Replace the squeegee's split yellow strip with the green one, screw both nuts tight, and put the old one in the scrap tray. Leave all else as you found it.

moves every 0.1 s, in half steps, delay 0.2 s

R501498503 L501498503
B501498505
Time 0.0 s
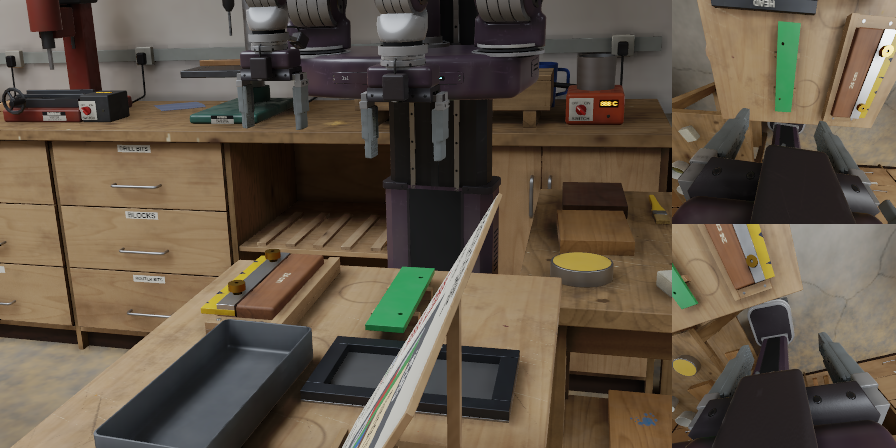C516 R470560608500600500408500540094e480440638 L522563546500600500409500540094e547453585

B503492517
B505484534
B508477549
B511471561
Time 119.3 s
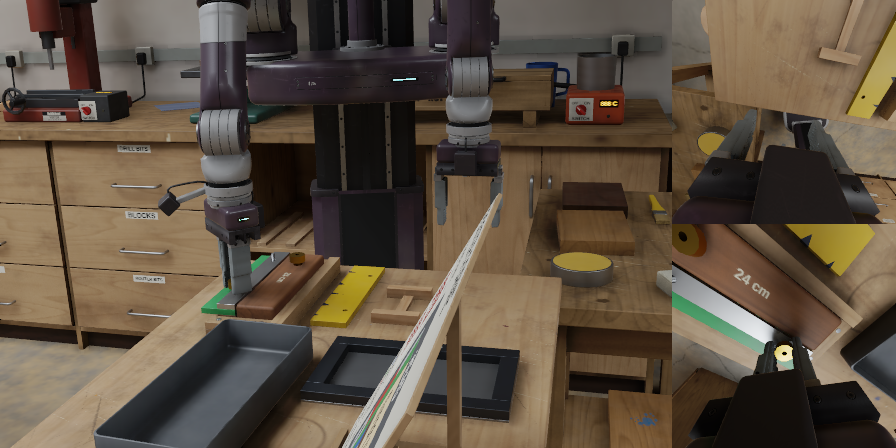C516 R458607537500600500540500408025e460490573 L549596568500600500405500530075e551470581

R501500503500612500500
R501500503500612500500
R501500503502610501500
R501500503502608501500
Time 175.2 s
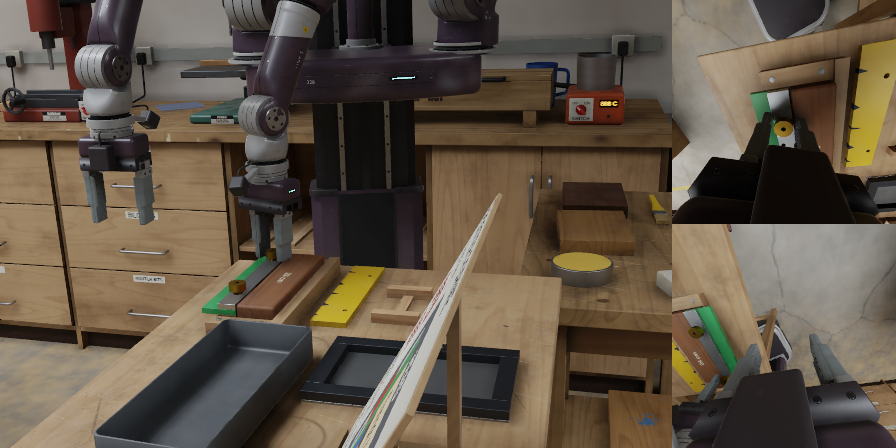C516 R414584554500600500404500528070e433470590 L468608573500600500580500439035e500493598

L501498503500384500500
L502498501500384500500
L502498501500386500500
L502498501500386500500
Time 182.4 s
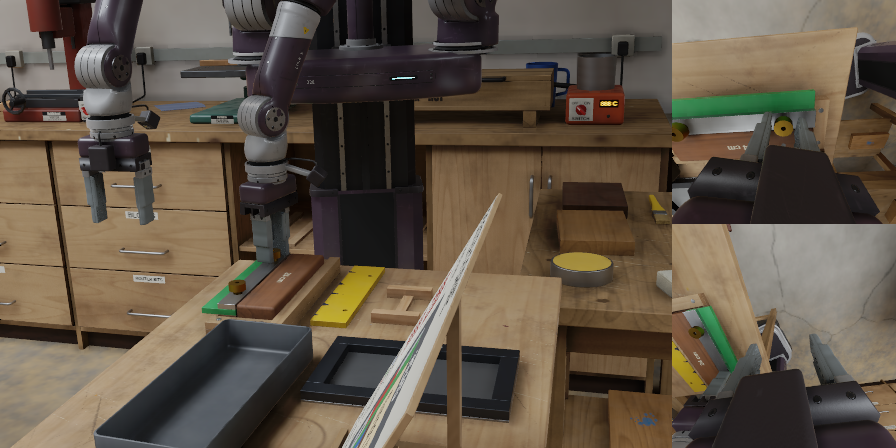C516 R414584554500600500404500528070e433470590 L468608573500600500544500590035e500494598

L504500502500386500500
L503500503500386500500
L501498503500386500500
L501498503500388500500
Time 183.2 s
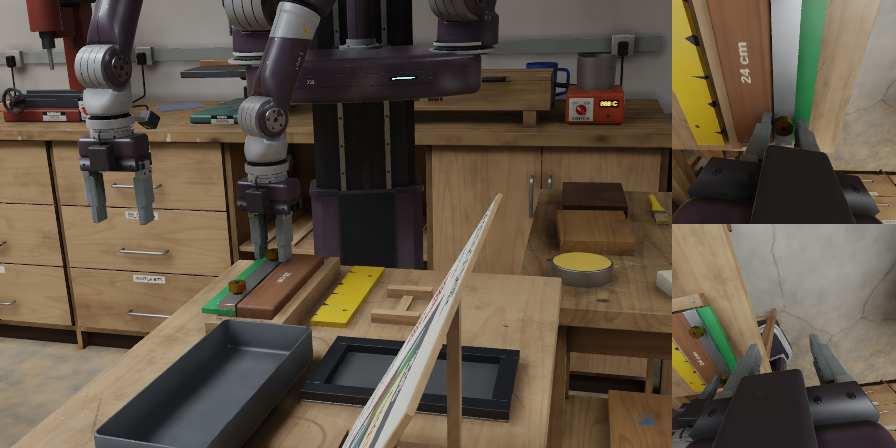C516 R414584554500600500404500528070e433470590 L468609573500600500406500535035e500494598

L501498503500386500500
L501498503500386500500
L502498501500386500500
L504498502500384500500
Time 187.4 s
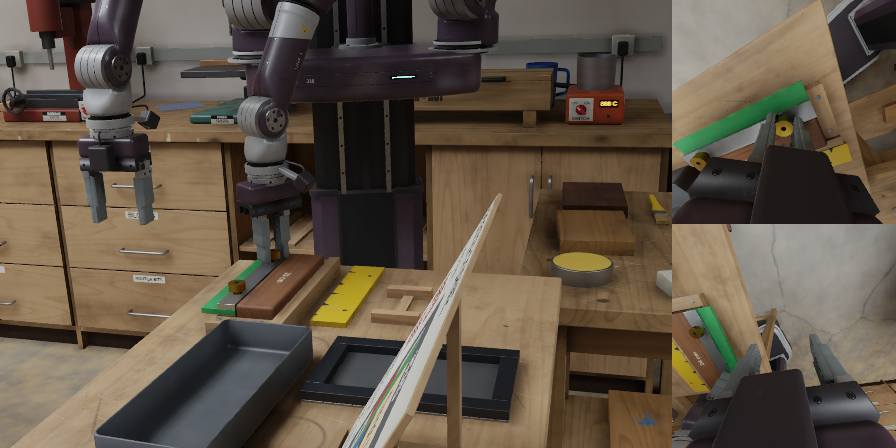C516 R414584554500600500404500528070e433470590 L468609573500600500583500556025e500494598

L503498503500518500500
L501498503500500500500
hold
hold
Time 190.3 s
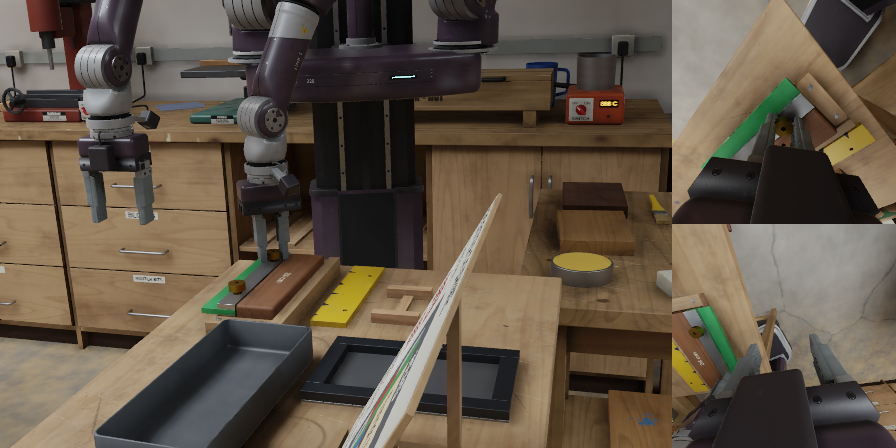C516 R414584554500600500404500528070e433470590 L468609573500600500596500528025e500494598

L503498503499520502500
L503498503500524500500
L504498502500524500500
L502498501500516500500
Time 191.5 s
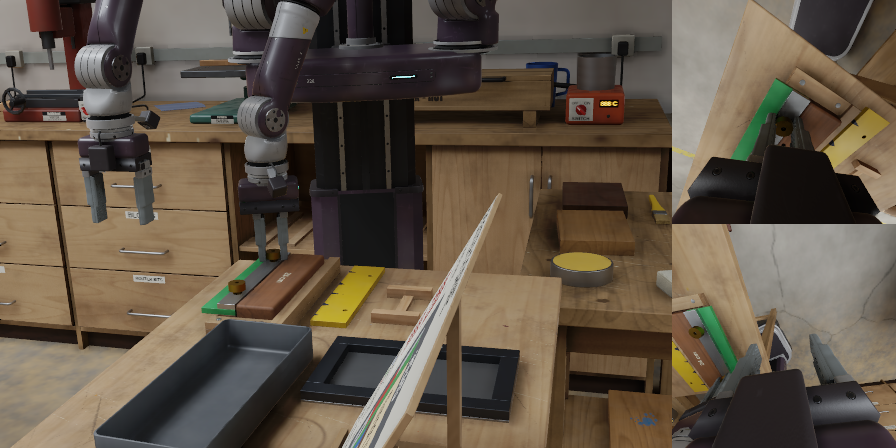C516 R414584554500600500404500528070e433470590 L468609573500600500600500505024e500494598

hold
hold
hold
L503498503500508500500
L503498503500512500500
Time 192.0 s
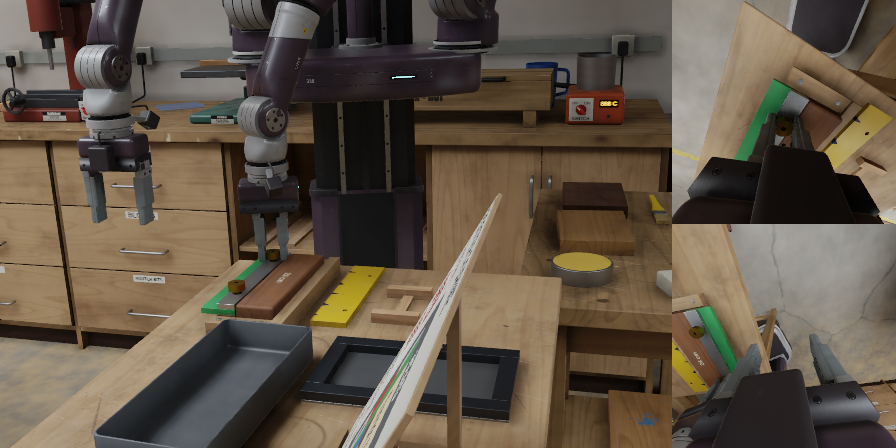C516 R414584554500600500404500528070e433470590 L468609573500600500600500501024e500494598

L503498503500516500500
L503498503500516500500
L501498503500512500500
hold
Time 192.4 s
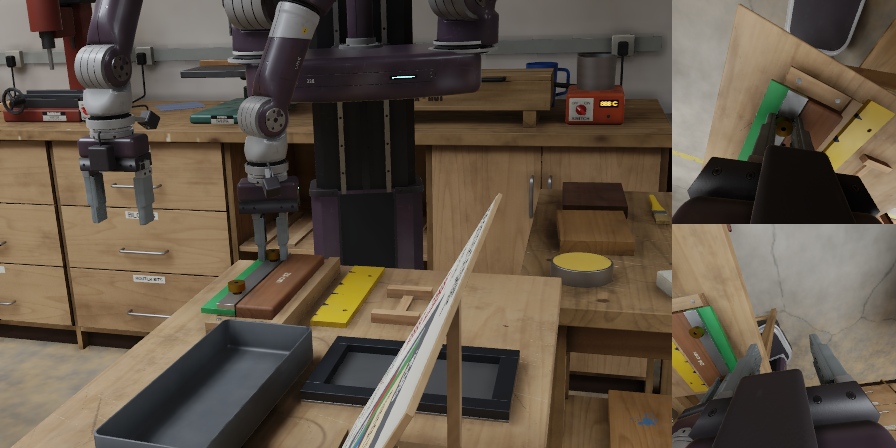C516 R414584554500600500404500528070e433470590 L468609573500600500600500495024e500494598

hold
L502498501500502500516
hold
hold
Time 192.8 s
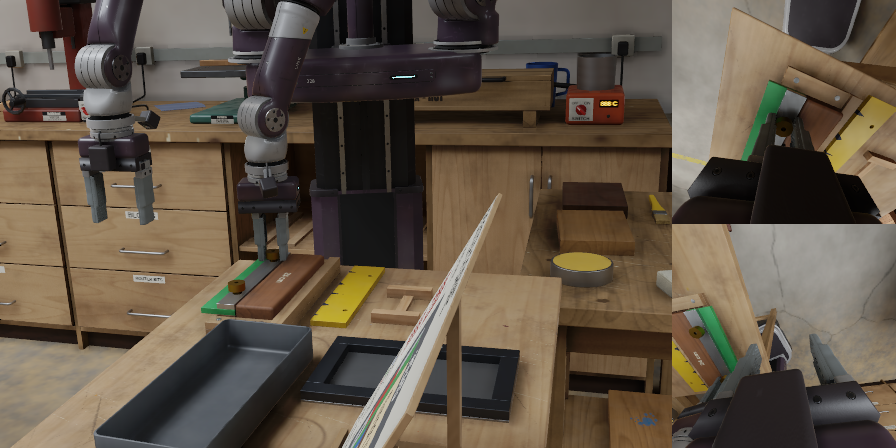C516 R414584554500600500404500528070e433470590 L468609573500600500600500491024e500494598

hold
hold
hold
L504476502
L508454501500498500500
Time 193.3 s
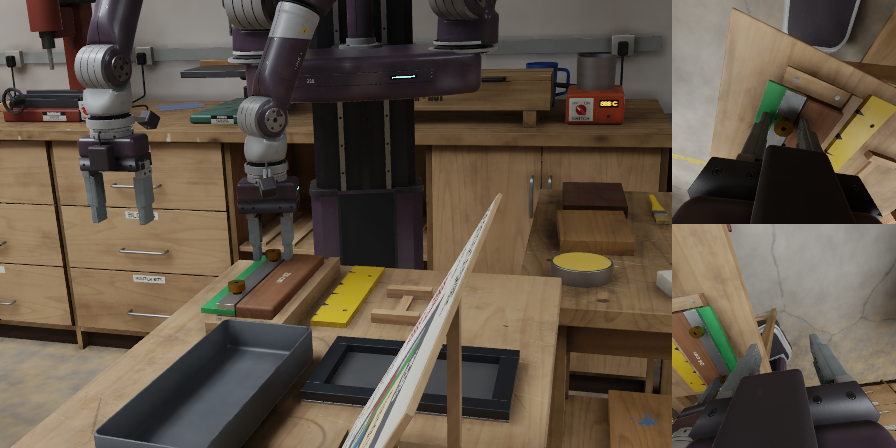C516 R414584554500600500404500528070e433470590 L468609573500600500600500490040e500494598

L520448500500482500500
L537456497500460500505
L559466489500432500500
L581474486500410500509
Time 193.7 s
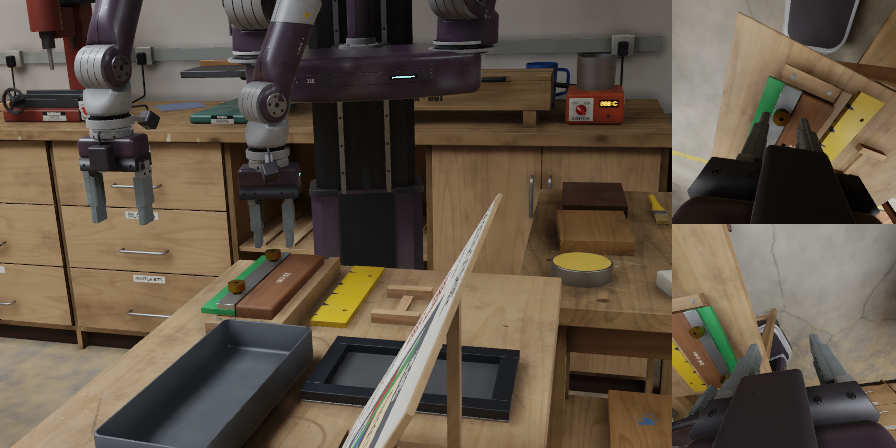C516 R414584554500600500404500528070e433470590 L470602573500600500600500495040e501487598

L591480483500398500500
L595480483501394498504
L595480483501394498500
L594480485501396498504
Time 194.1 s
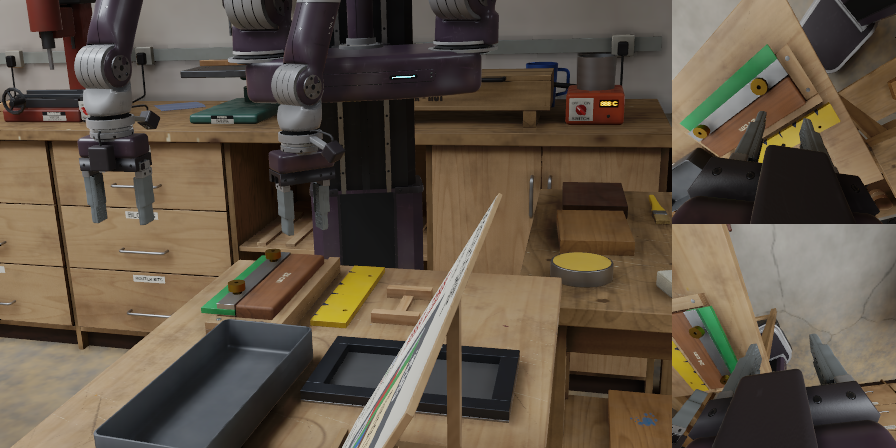C516 R414584554500600500404500528070e433470590 L485596570499600500586501552049e510478595

L594480485501396498500
L594480485501396498504
L593480482501396498500
L595482483501394498504
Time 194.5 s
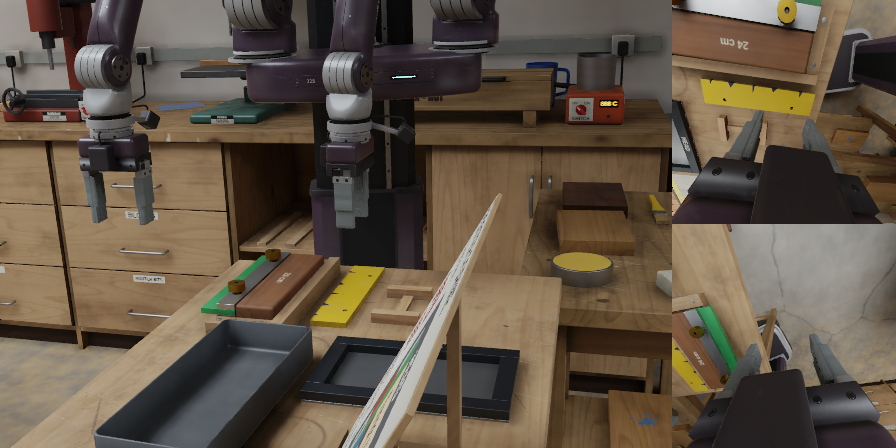C516 R414584554500600500404500528070e433470590 L504592566499600500525500597057e522471591

L595482483501394498500
L595480483501394498503
L590482485501400498500
L583484486501408498500
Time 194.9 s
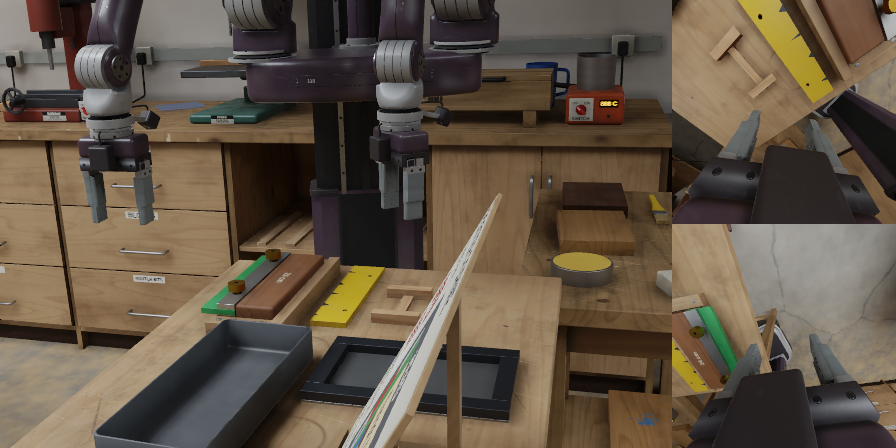C516 R414584554500600500404500528070e433470590 L524588562499600500451500587065e535466588

L562486488501430498500
L543490493501452498500
L521496496499478497500
hold
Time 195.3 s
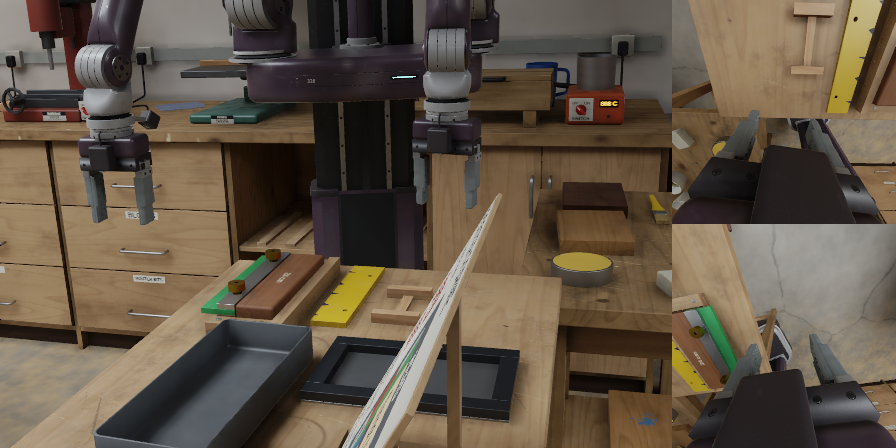C516 R414584554500600500404500528070e433470590 L540585559499600500408499540068e547463586

L502498501
L501498503500500500500
hold
hold
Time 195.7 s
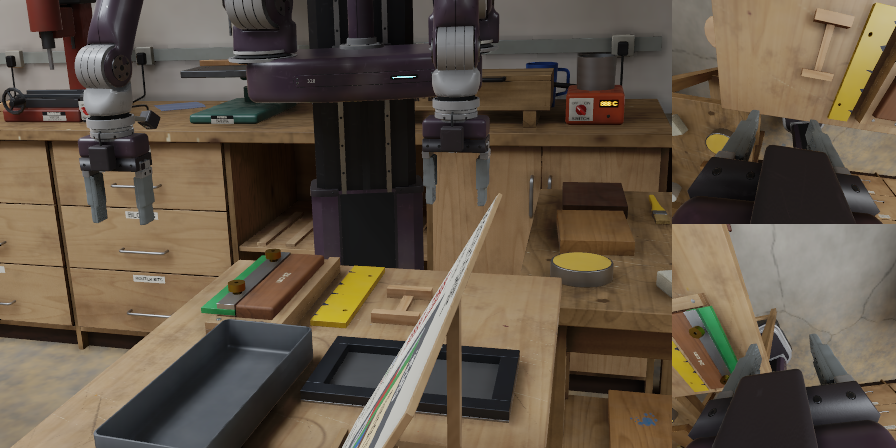C516 R414584554500600500404500528070e433470590 L542584559500600500405500531068e548463586

hold
B499498504
B496495510
B493490518
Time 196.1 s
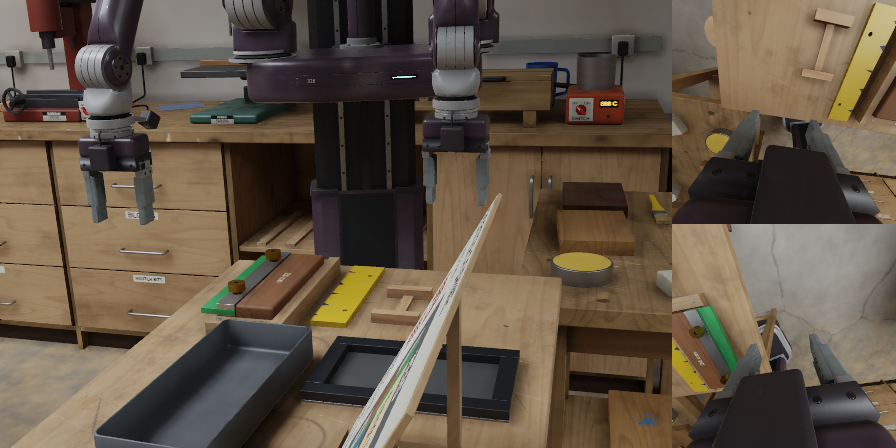C516 R414584554500600500404500528070e433470590 L543584559500600500405500531068e548463586

B490486525
B488482532
B486479539
B483475546
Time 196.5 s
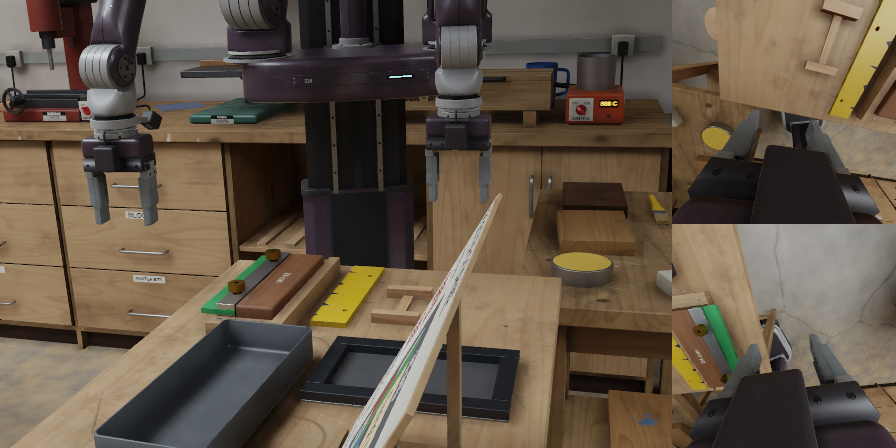C516 R416584552500600500402500522070e433470589 L544584564500600500403500525068e548463591

B481472552
B479468558
B477466563
L499498502 B475462569
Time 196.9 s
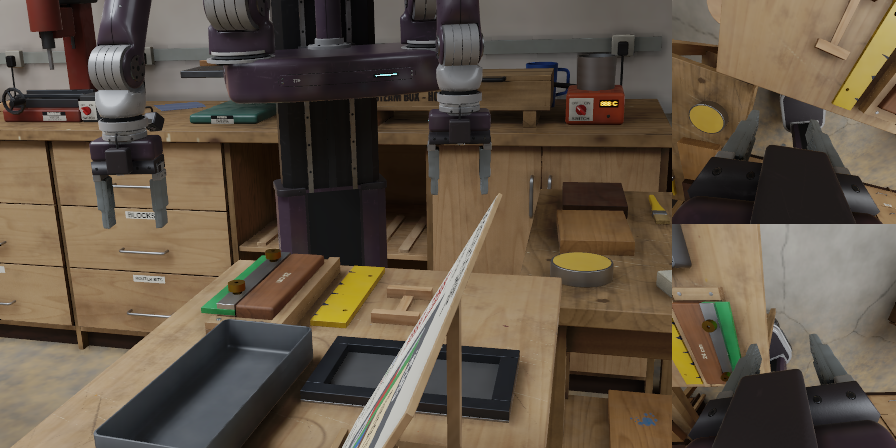C516 R421584547500600500400500508070e433470586 L546584577500600500401500512068e546463603

B474460573
B473457578
B472456580
B471454583
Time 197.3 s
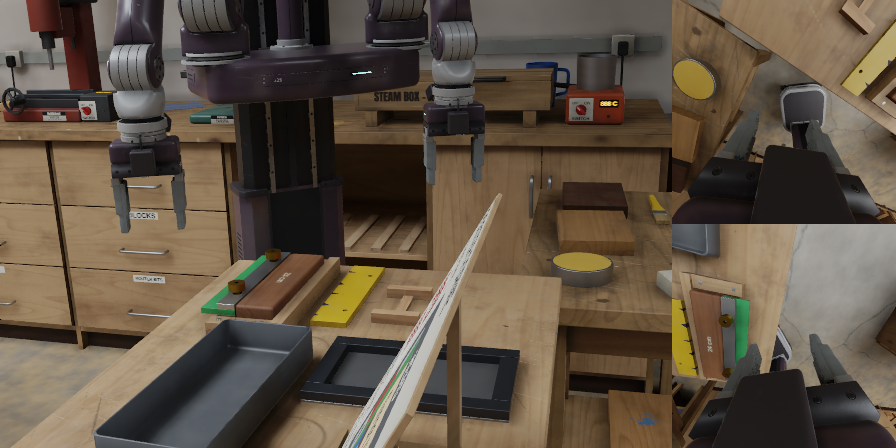C516 R430584541500600500401500488070e433470582 L546584596500600500400500491068e541463621

B471453584
B470451587
B470451587
B469451588
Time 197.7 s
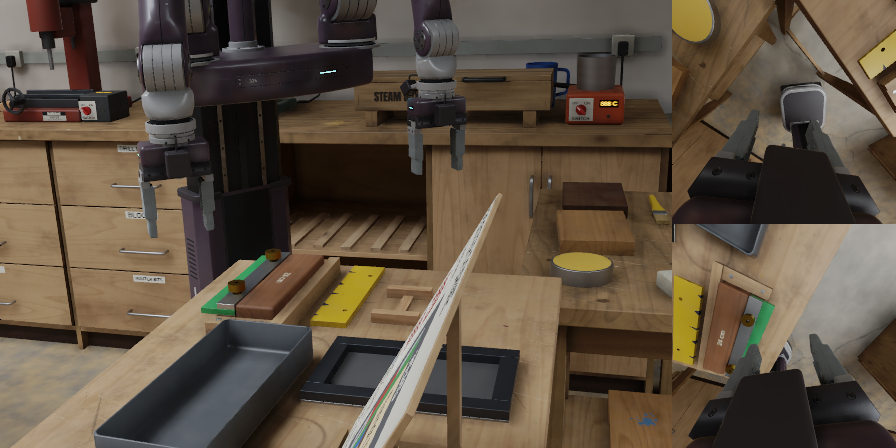C516 R441584536500600500407500464070e435470577 L541584617500600500405500467068e530463640

B470452587
B470453585
B471453584
B472455581
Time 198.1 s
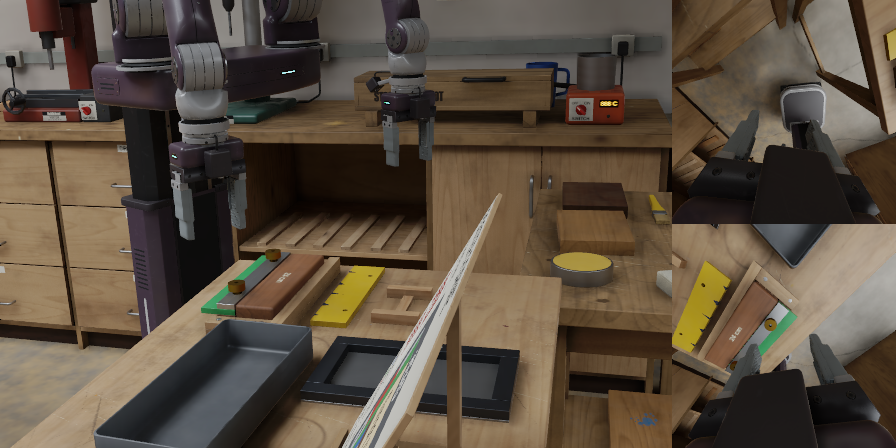C516 R454584534500600500419500442070e438470572 L530584638500600500417500445068e514463657

B473458577
B474459575
B476462569
B477464565
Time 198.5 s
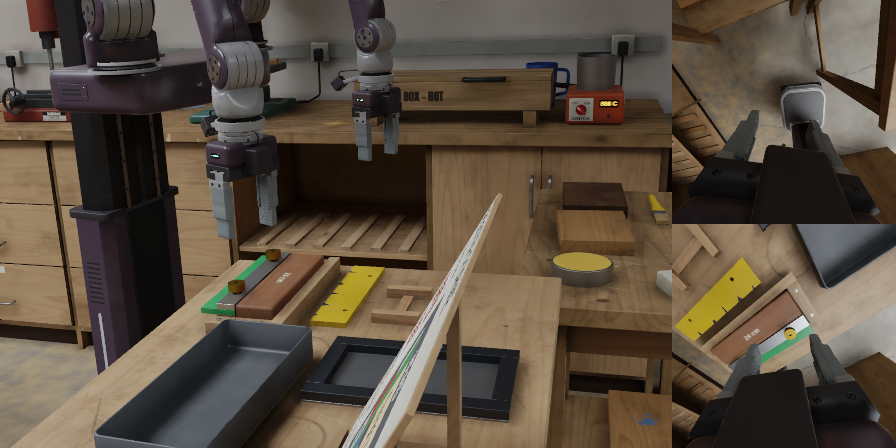C516 R466584535500600500434500425070e441470568 L516584654500600500432500427068e496463669

B478468559
B480471553
B483474547
B486478540
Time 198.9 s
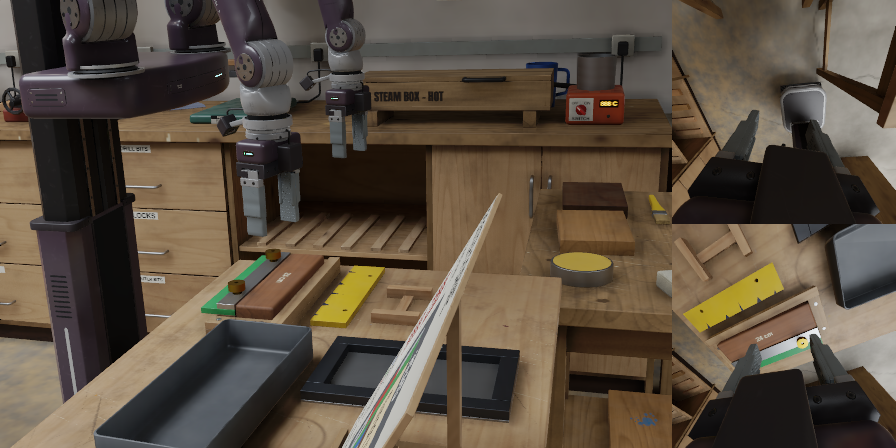C516 R475584538500600500449500414070e445470566 L502584664500600500447500416068e479463676

B488482533
B490486526
B493490519
B496494511
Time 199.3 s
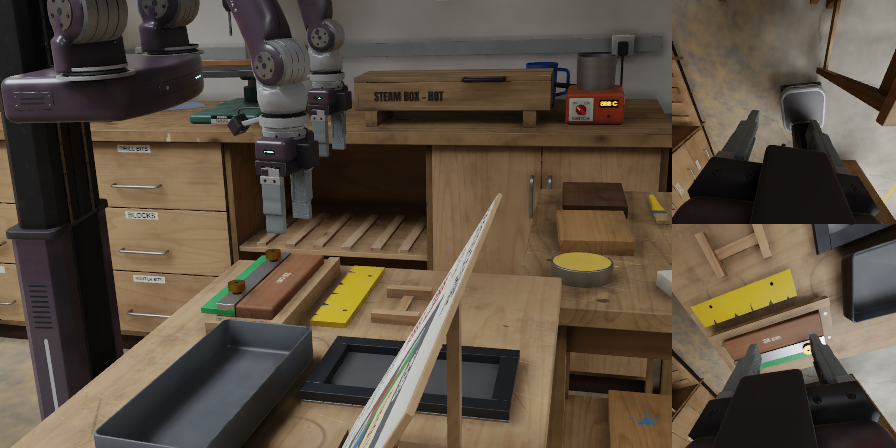C516 R480584540500600500459500409070e447470565 L493584668500600500456500410068e468463678

hold
hold
R512512516500524500500
R525528533500550500503
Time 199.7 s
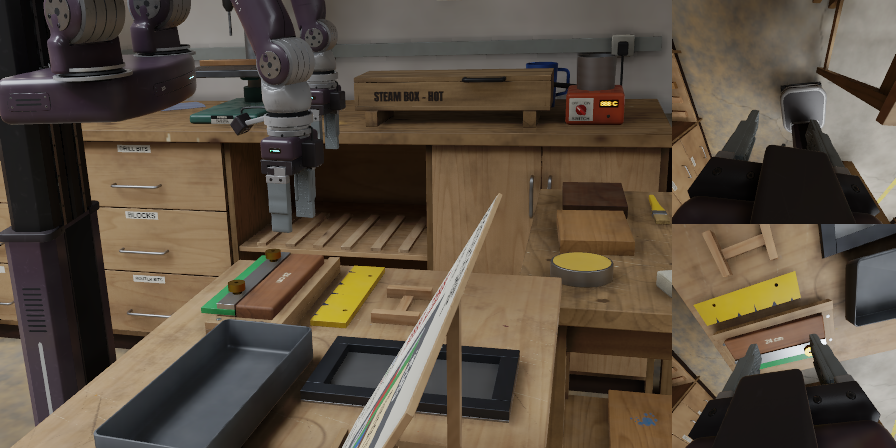C516 R481584541500600500462500408070e448470565 L491584670500600500459500409068e464463678

R538542547500574500500
R547552556498590499500
R553558563498598499500
R556558566498600499500
